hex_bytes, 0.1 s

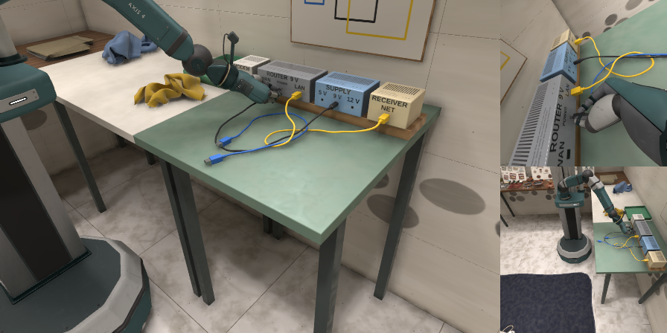R 48 362 897, 59 38 71, 55 45 -70, 0, tips 14 36 124, 16 57 125, 6 45 63. Base. Camera 417, -4 56 83, 100 7 0

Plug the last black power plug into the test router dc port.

8027FA80B800800800FFF800800800800800800800800800800800800
